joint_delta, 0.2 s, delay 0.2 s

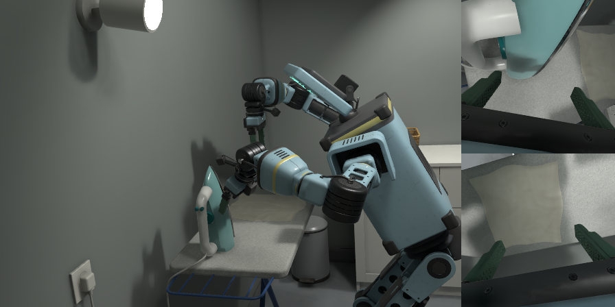R joints 150 8 -91 81 -60 98 -105, 457 15 1141, 0 0 -100, 0 100 0, 110. L joints 13 90 33 120 107 -69 9, 456 368 1051, 44 -42 -79, -43 -87 22, 110. Torso joints 387. Camera -11 1803 1552, 30 -93 -22, -95 -29 -9

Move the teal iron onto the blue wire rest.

L306342648537379644418500
